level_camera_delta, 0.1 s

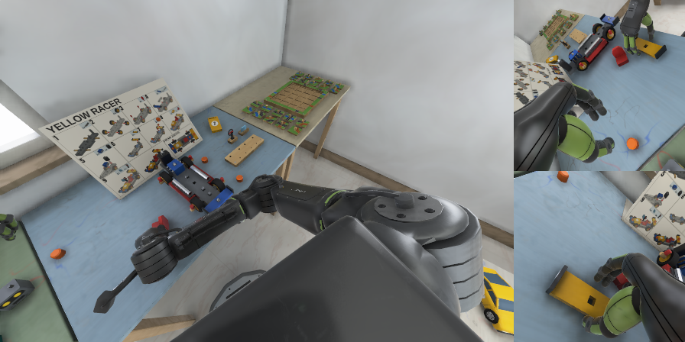R -287 559 129, -2 100 0, -77 -1 63, 54, tips 14 13 125, 24 81 125, 6 81 125, -9 40 66, -21 39 60. L -595 404 120, -1 100 0, -79 -1 -61, 34, tips 16 -22 125, 24 -72 126, 6 -72 125, -10 -40 66, -22 -39 60. Base. Camera 583, 0 78 62, 100 0 0

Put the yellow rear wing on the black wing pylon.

R500512500500500500500t500500500i500500500r500500500l499500499 L500500500500500500499t500500500i500500500m500500500r500500499l500500500 B500500500
